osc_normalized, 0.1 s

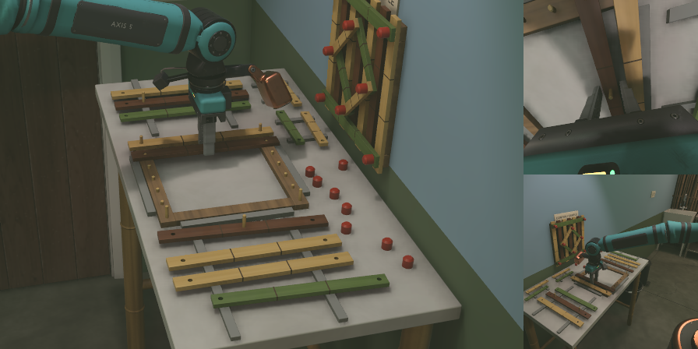R 856 -13 27, 0 0 -100, 33 94 0, 33. Camera 56 -1249 853, 52 68 -52, 81 -58 4

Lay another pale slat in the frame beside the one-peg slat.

[0.008, 0.018, 0.080, 0.000, 0.000, 0.000, 0.40]
